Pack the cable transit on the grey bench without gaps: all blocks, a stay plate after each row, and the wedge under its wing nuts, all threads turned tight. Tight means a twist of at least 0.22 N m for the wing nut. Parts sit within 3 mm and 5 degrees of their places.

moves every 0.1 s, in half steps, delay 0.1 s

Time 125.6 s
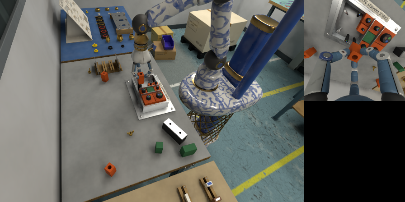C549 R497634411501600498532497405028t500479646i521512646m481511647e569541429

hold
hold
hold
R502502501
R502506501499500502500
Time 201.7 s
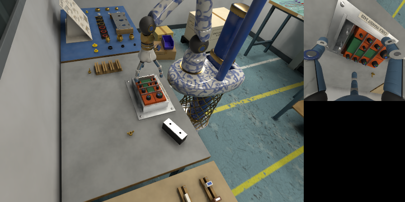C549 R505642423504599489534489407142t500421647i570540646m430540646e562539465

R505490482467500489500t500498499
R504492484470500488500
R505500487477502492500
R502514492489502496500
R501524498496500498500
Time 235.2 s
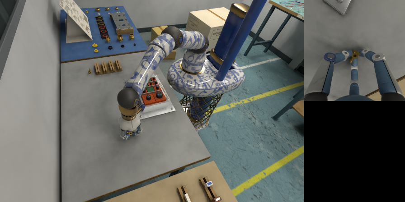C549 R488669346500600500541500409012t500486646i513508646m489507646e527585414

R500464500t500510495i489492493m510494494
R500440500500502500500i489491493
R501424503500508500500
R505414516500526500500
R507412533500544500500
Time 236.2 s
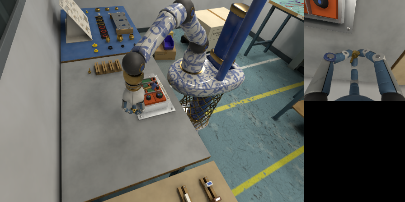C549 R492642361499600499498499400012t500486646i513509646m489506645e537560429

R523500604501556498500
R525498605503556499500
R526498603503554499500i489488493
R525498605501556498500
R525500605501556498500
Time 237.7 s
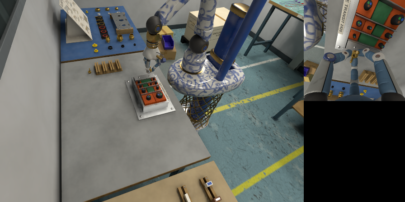C549 R509645435499600500401499483012t500486646i514508646m490506645e569537466

hold
hold
hold
R497508501502490496500i489488492m505495497
R496516503504482493500
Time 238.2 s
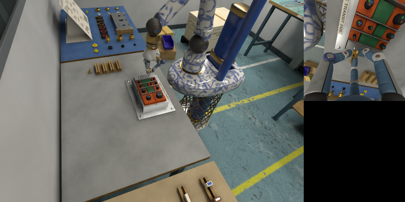C549 R509646435499600501401499483012t500485646i514507646m490506645e568537465

R496518503
R499514502501496498500
R500510500
R500508500
R500508500
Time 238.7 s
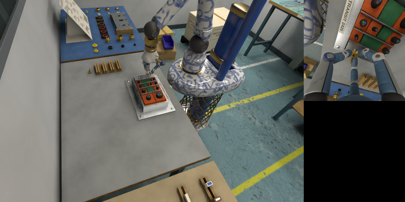C549 R509650435502600503403503475012t500485646i514507646m489506645e564538463

R500508500t501512494m504496498
R500510500
R499508502
R501504503500508500500
R502504501500520500500
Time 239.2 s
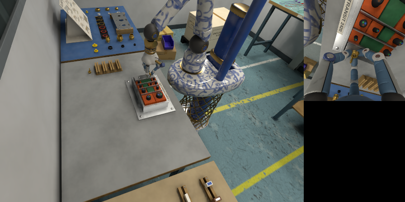C549 R508652435502600503403503475012t500485646i513507646m489506646e563539462

R502504501500538500500
R502502501500554500500
R502502501500562500500
R502502501500566500500
R502502501500564500500
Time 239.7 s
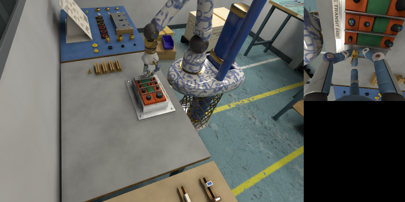C549 R509652435503600502401503512012t500485646i514507646m489506646e563539462

R502502501501558498500
R500502500501536498500t501512494i490489493m503494498
hold
hold
R500502500502504501500t501510495i492492495m502496498
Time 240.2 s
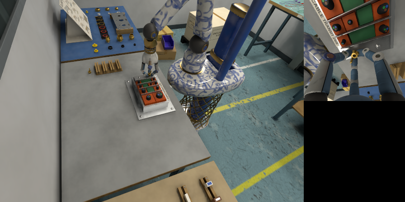C549 R509652435504600501413503549012t500485646i514507646m489506646e563539462

R500500500502510501500t500503499i497497499m501499500
R500496500499520502500t500499500i501500500m499500500
R500494500499530502500t500499500i501500500m499501500
R500492500501536503500t500498500i502501500m498501500
R499488497501536503500t500498499m497501499
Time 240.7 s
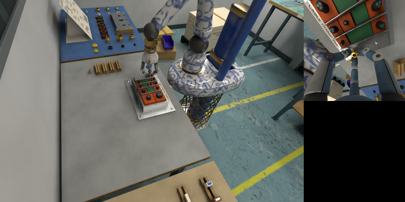C549 R509651435503600501420502561016t500483647i515507646m488508646e564538463

R501488498498536504500t500495499i505503499m493502499
R501490498498536504500t500489499i509506500m487505499
R501494498499536502500t500489500i509506500m484506499
R500498500500536500500i507505501m485505500
R498504508500536500500t500497501m494503501
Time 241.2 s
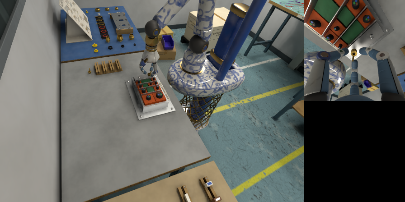C549 R509649435500600500445501584037t500473646i523512646m477513646e566538464

R492508514500534500500m501500501
R476508514502522501500
R463504514
R467502523
R478500536500500500500
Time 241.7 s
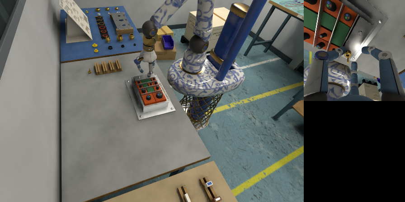C549 R504650437500600500466500594045t500469647i526514647m473515646e563539463

R499500543t500503499
R519500540
R536498522t500505498
R545498504t500503499
R540500481
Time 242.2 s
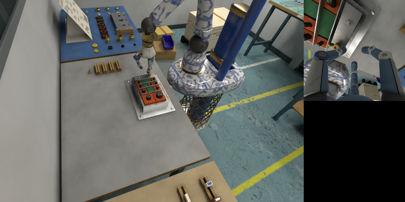C549 R504651446500600500466500594045t500469647i526514647m473515646e566538466

R527500463
R506502455t500497501
R484502459t500496501
R466502475t500495501
R455500494t500496501
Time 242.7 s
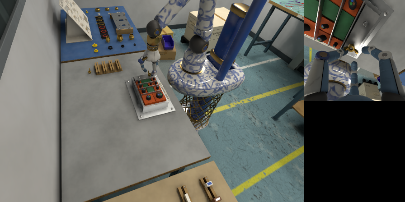C549 R510651438501600501466500594042t500473646i526514647m473515646e567538465

R459500516t500497501
R472500535
R495500543
R514500542t500504499
R532500529t500505499
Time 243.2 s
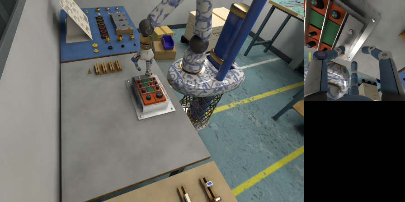C549 R502651442501600500466500594047t500465648i526514647m474515646e562539463

R546500512t500505499
R543498487
R534500471t500501500
R513500459
R493500455t500497501
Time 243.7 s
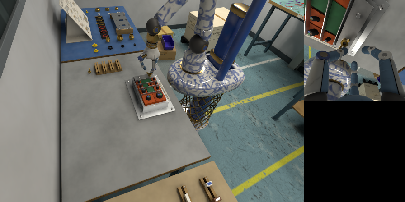C549 R510651444500600500466500594042t500474646i526514647m474515646e569537467

R470502468t500496501
R458502486t500496501
R458502509t500496501
R468502528
R486500542
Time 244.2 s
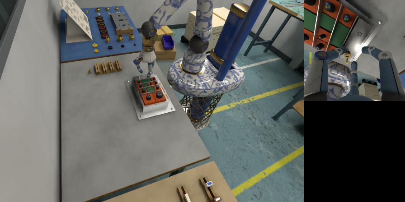C549 R504651437501600500466500594046t500468647i526514647m474515646e562539462

R505500544t500503499
R527500533t500505499
R542500519t500506498
R546498496t500503499
R539500476
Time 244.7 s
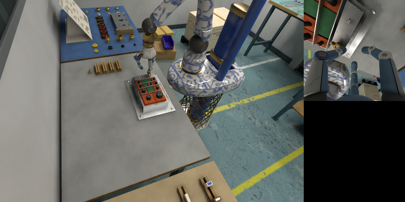C549 R505651446500600500467500594045t500469647i526514647m474515646e566538466

R519500460
R499498456t500497501
R476498464t500496501
R461500479t500496501
R458502502t500496501
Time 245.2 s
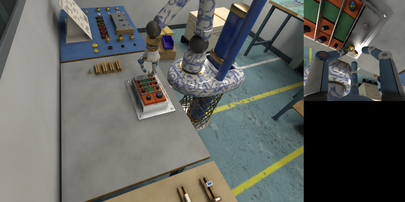C549 R509651438500600501466500594042t500473646i526514647m474515646e566538464

R462504523t500498501
R480504537
R498502545t500502500
R520500538t500504499
R538500523t500505499
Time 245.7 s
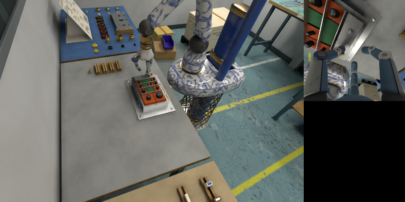C549 R502651443501600500466500594047t500465648i526514647m474515646e562539463

R549500502t500504499
R544498483
R526498464
R504496455t500497501
R481498460t500496501
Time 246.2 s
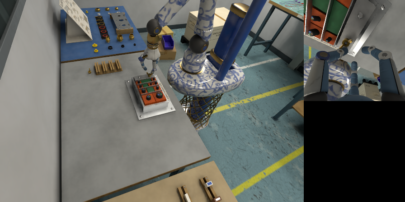C549 R511651443500600500466500594042t500474646i526514647m474515646e568537467

R470498472t500496501
R475492487t500496501
R483482493t500496501
R490474497
R499470502
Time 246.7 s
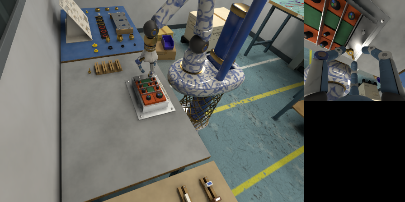C549 R507649436501600501465500594046t500467647i526514647m474515646e565538464

R516480504t500502499
R525496505t500502499
R522504505
R511502504t500501500
R504500500
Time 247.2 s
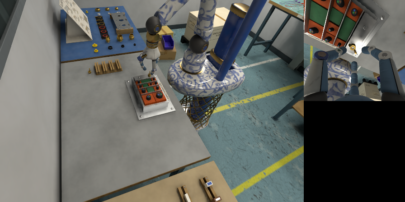C549 R510646437500600500466500594045t500469646i526514647m474515646e569537466

hold
hold
hold
R498500499500456500500t500505500i495498500m504498500
R497500496500414500500m509495500
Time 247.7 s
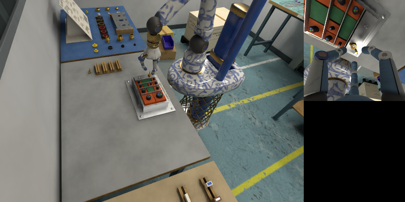C549 R511646437500600500463500593044t500470647i526514647m474515646e570537467

R496500495500396500500t500505500
R494500494498394499500t500505500i495497500m504498500
R496502495498394499500t500503500i498499500
R496502495500394500500t500508497i490494496m509495496
R496500495500396500500t500502500i498499500m501499500
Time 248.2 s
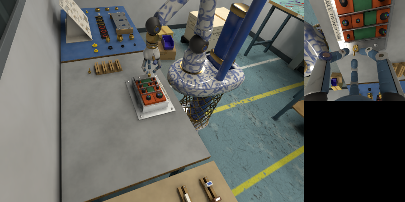C549 R509646436501600500403501523029t500477647i520511647m481511646e569537466

R496500495500396500500t500506498i492496497m507496497
R496500495500394500500t500511495i487492493m513493493
R496500495500392500500t500499501i502501501m497502501
R496500495500394500500
R496500495500396500500t500492504m490505505
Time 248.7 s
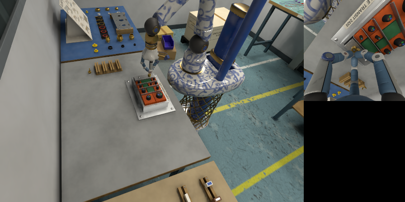C549 R508646434501600500427501432010t500485644i510506643m490506643e567538465

R496500495500394500500
R496500495500396500500
R496500495500412500500
R497500496500432500500
R499500497499454502500
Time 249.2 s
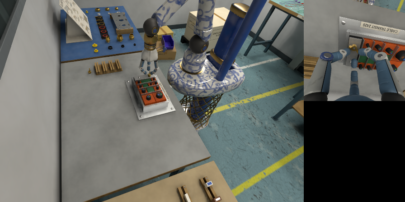C549 R507646433501600500506500400025t500480647i517510646m482510646e566538464

R498502499499470502500
R500508500500484500500
R500516500
R500520500
R500520500500506500500
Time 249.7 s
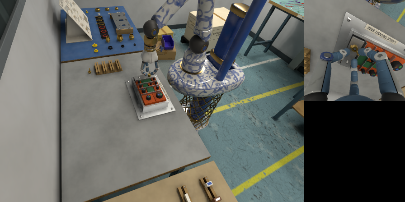C549 R507648433501600500526500403025t500480647i517510646m482510646e565538464

R499512502500530500500
R497504505500556500500
R496500507500568500500
R497500505500570500500
R497500505500570500500
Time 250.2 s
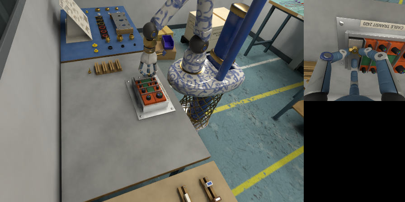C549 R507651434501600500492500400025t500480647i518510646m482510646e563539463

R499500506500570500500
R502500505500572500500
R504500505500572500500i493501499
R504500505500572500500i492501499
R505500503500572500500i490501498
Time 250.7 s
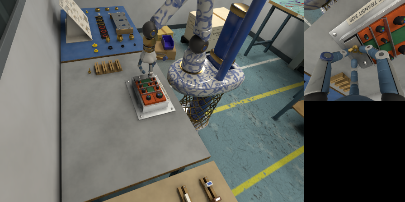C549 R506651436500600500428500430029t500480647i525508648m482510646e563538463

R506500501500572500500
R507500499500568500500i486502497
R503500499500544500500i486502497
Ri486502497
R500500496i484502496
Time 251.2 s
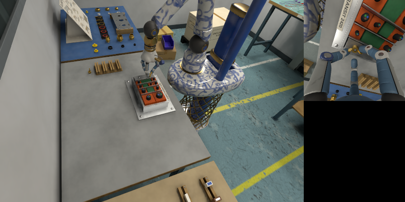C549 R507651437500600500404500474028t500479647i524508648m482510646e565538464

hold
R500500496500500500500i483503495
R498500495500486500500t500500499i482503495
R498500495500472500500i481503494
R498500495500464500500i481504494
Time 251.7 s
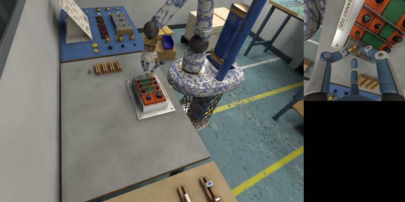C549 R507651437500600500405500469027t500479647i522509647m482510646e565538464

R497498496500464500500i482504494
R495496497500464500500t500501500
R494492499500468500500i492498497m503499499
R496478500500480500500t500505498i493495496m507496497
R497464501t500506498i493493496m509495496
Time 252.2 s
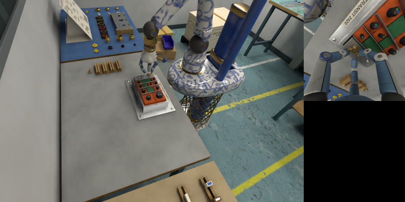C549 R507650435501600500420500440023t500479646i515512646m483509646e564538463

R499454502t500504498i494494496m506497497
R499452502t500497502i505501502m495503502
R500468500
hold
hold
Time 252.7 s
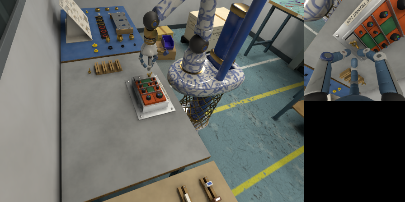C549 R506640436500600500421500439021t500481646i516509646m484509645e569537466

hold
B500496500
B500487500
B500474501
B500463501
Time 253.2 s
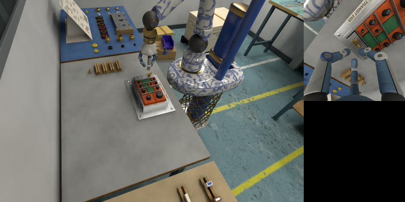C549 R506640437500600500421500439024t500480647i517510646m483510646e568537469

B500456502
B500456501
B500461501
B500470501
B500483501
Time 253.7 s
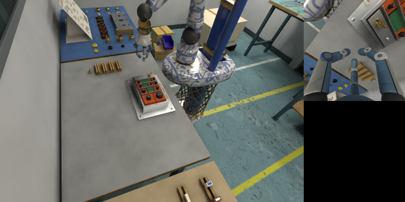C549 R499640458500600500421500438024t500480647i517510646m483510646e561537488

hold
hold
hold
hold
hold
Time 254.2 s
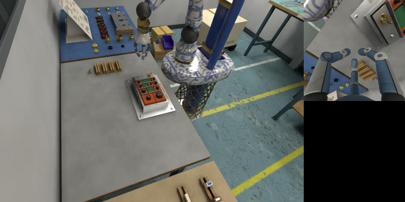C549 R497640461500600500421500438024t500480647i517510646m483510646e560537492

hold
R479500497500504500500
R454500497500508500500t500497500i503502500m497502501
R427500496500512500500t500493500i506504500m493504501
R408500492500514500500t500493500i506504500
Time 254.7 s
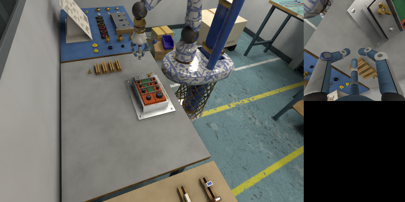C549 R491640461501600500419501441027t500479647i519510646m482511646e556538490

R395500492499516502500
R389502491501518503500
R389500491501518503500
R389500491501518503500
R389502491499518502500
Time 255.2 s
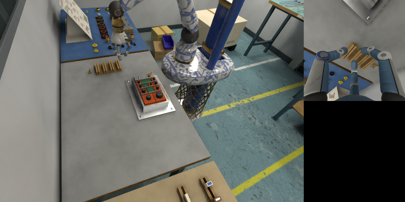C549 R463640458501600500411501455039t500473647i524514647m476514647e535545481

R389502491499518502500
R389502491501518503500
R389502491500518504500
R389506491498518503500
R391518490499518502500
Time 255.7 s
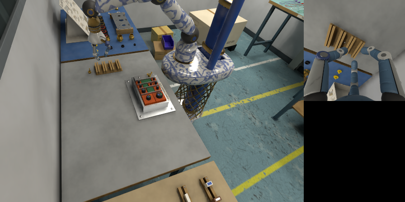C549 R433640456501600500405501470039t500473647i524514647m476514647e513562475

R407546490498518503500
R427570491499518506500
R455578495500516504500
R477574496499514502500
R491554500
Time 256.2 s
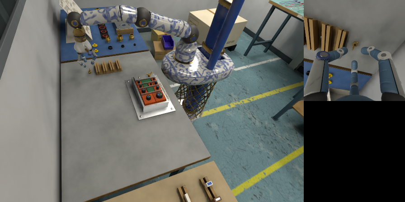C549 R414653454500600500401500484039t500473647i524514647m476514647e494591473

R497532501500502500500
R500516500
R500510500
hold
R500500500
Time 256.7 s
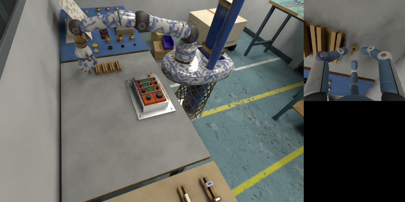C549 R413662454500600500401500487039t500473647i524514647m476514647e492595473

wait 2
R501514498500506500500
R502530497500512500500t500503500i498499500m503498500
R501534498t500505500i496497500m505497500
R500526500t500505500
R502514501t500505500i496497500m505497500
